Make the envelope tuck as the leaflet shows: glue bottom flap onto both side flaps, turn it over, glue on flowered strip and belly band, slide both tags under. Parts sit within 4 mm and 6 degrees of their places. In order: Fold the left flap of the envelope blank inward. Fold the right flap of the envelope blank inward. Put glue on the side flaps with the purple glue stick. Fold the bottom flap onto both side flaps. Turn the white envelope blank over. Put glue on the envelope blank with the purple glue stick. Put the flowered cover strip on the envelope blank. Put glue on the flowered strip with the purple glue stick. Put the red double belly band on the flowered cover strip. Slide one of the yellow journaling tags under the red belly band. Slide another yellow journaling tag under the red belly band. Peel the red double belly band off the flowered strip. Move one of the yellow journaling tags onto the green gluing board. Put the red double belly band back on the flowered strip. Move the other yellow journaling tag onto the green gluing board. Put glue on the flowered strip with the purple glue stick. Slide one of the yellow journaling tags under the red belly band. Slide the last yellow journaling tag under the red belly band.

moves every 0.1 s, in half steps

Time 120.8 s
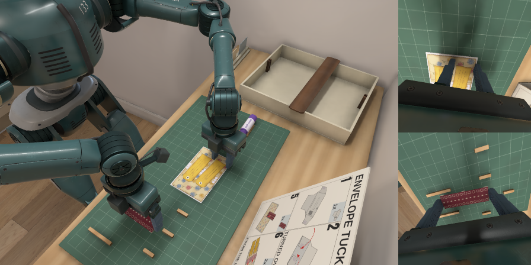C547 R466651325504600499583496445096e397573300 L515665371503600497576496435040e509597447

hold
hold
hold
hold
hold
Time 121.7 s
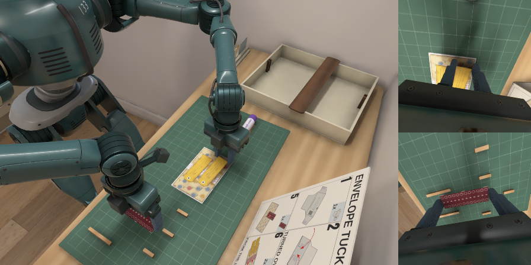C547 R466651325504600499583496445096e397573300 L518662373503600498577497436033e509595447

L550494524501492502500
L556498527501490502500
L557500528501490502500
L557502528501490502500
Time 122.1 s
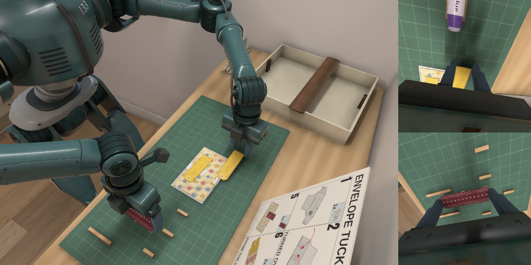C547 R466651325504600499583496445096e397573300 L528661378501600499581498441033e510595451

L554502528501490502500
L548504525501492502500
L531514516502494499500
L514522508
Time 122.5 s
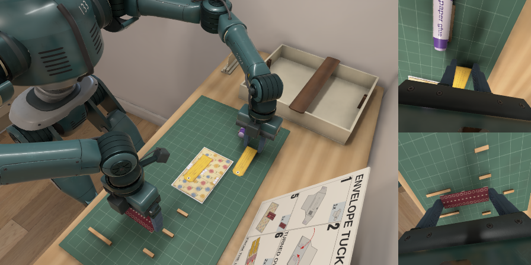C547 R466651325504600499583496445096e397573300 L538663383500600500585500447033e510596452

L506522501
L502514499
L499508498
L500502500500500500509
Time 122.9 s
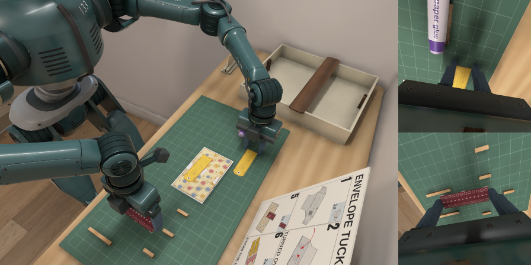C547 R466651325504600499583496445096e397573300 L539666383501600500585499447033e510598451

L500500500
hold
hold
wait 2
L497480499
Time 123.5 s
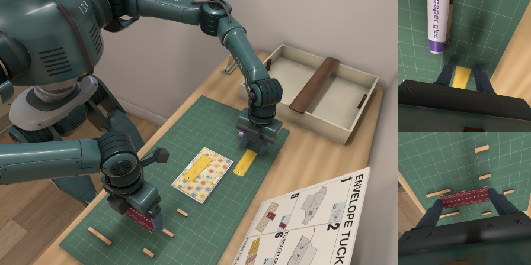C547 R466651325504600499583496445096e397573300 L539666383501600500585499447042e510598451

L489462497
L466468490498502501500
L444486485499504498500
L427498481499506498500
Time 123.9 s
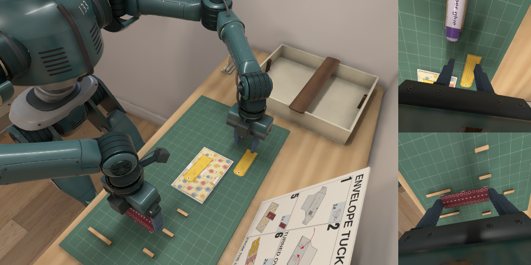C547 R466651325504600499583496445096e397573300 L532660381501600499584498445042e511595453

L421500478499506498500
L418500477499506498500
L418500477500506500500
L416500478498506501500e497492483
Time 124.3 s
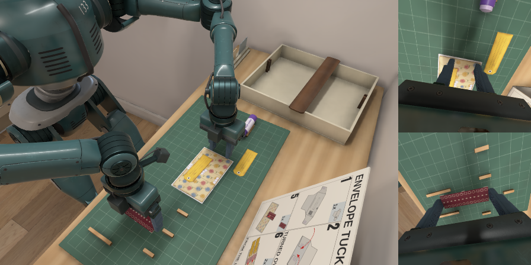C547 R466651325504600499583496445096e397573300 L512660376502600498581497441042e510594451

L422502480
R500500500 L452500487500502500500
L485500495500502500500
hold
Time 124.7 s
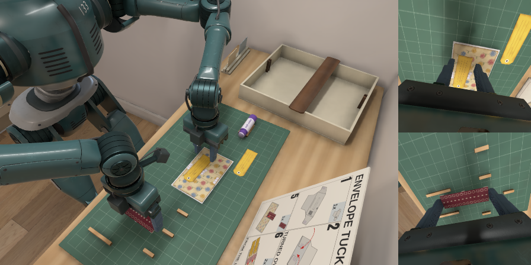C547 R466651325504600499583496445096e397573300 L503660373503600498580496440042e510593449

hold
hold
hold
L501516502
L501528502
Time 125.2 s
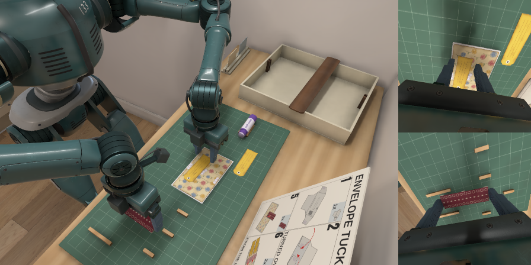C547 R466651325504600499583496445096e397573300 L504662374502600497580496440042e510594449

L501526502
L500516500
hold
hold
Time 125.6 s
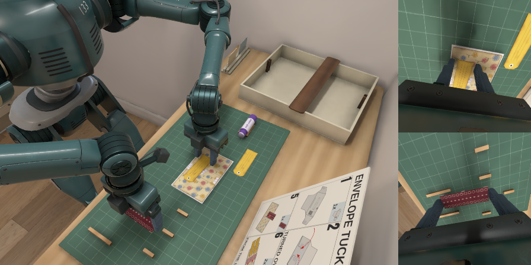C547 R466651325504600499583496445096e397573300 L504665374503600497580496440042e509596449

L499504498502500499489
hold
L500502500500500500500
hold
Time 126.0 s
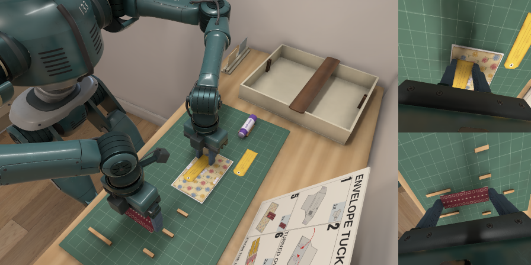C547 R466651325504600499583496445096e397573300 L504665374503600498580496440033e509596448

hold
hold
L501490502
L500478507
L497478525500498500500
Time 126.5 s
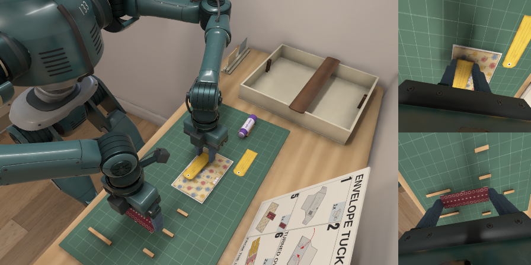C547 R466651325504600499583496445096e397573300 L503662375503600498580496440033e510595449

L497488549501496502500
L498496565501494502500
L496500570501494502500
L496500573501494502500
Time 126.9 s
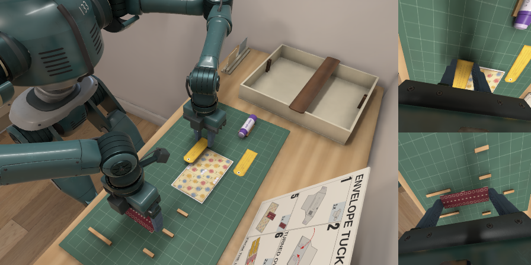C547 R466651325504600499583496445095e397573300 L503661389502600498582497443033e512593461

L496500573502494503500
L496500573
L495502569501496502500
L497512544501496502500
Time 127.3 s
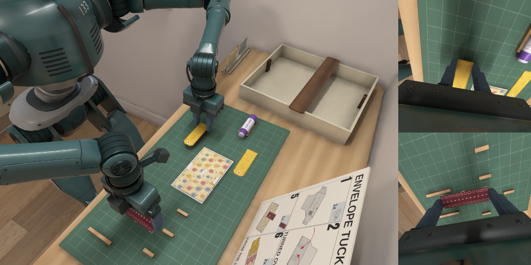C547 R466651325504600499583496445095e397573300 L502661403501600498584498446033e512593477

L497522523
L500522507
L499516503
L500508500
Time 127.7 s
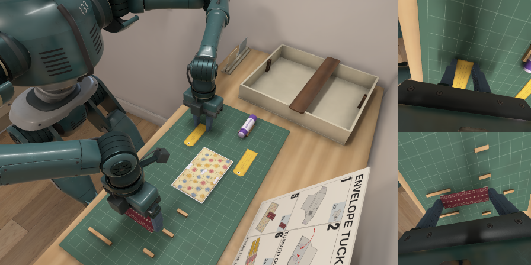C547 R466651325504600499583496445095e397573300 L502666406500600499584499446033e512595479

L500502500500500500509
hold
hold
hold
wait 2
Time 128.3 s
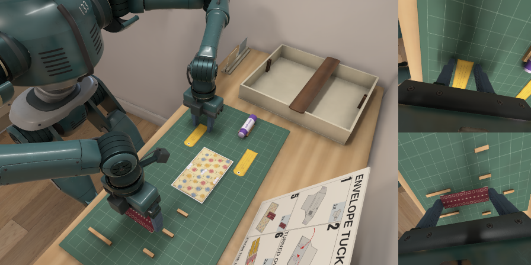C547 R466651325504600499583496445095e397573300 L502666406500600499584499446042e512595479

L504470500
L514442501498500501503
L537446503490498506500
L558466507480498513500e490490553
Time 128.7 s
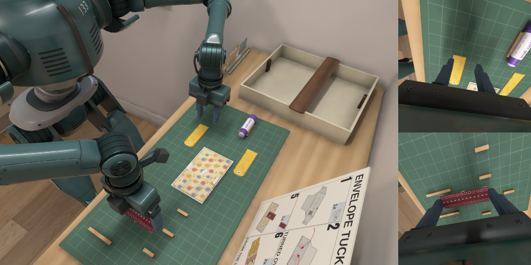C547 R466651325504600499583496445095e397573300 L507656406497600494585499447045e511592483

L582482511469498519500
L596490511464500522500
L603498514462500523500
L602500513463498520500
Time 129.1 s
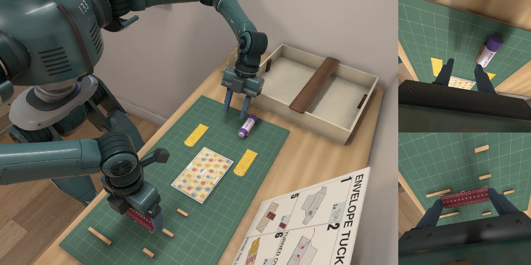C547 R466651325504600499583496445095e397573300 L528654409481593468585500448045e508595494

L587508512473498514500
L567516510487500506500
L535512504497500502500
L512504500
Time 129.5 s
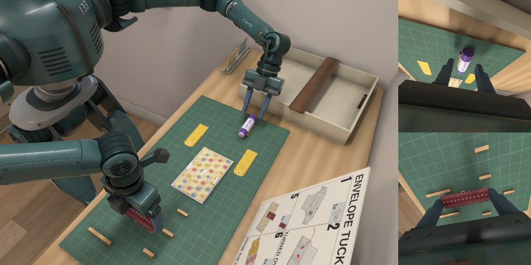C547 R466651325504600499583496445095e397573300 L540656410476588459586500449045e508599493

hold
hold
L501518502499502498500
L502532503499504498500
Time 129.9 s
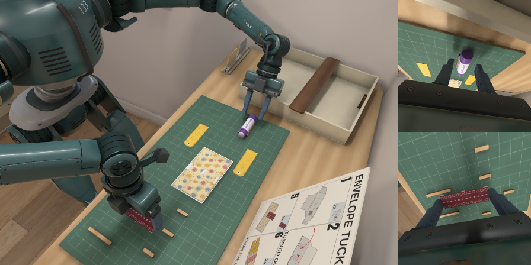C547 R466651325504600499583496445095e397573300 L540659411476588459585499448045e508599492

L501534502
L500526500
L500518500
L500510500
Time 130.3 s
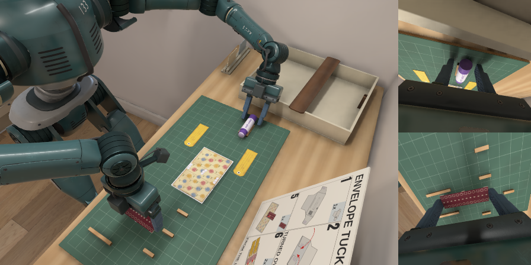C547 R466651325504600499583496445095e397573300 L541664411476588459585499447045e508602491

L500504500
hold
L500500500500500500460
L500500500500500500460
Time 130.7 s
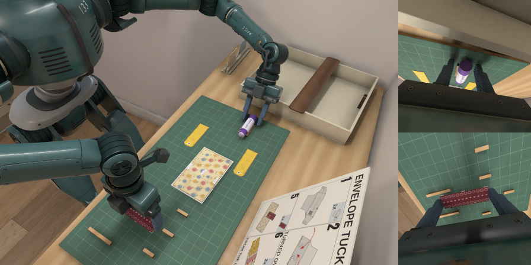C547 R466651325504600499583496445095e397573300 L541664411476588459585499447038e508602491

L500500500500500500460
L500500500500500500467
hold
hold
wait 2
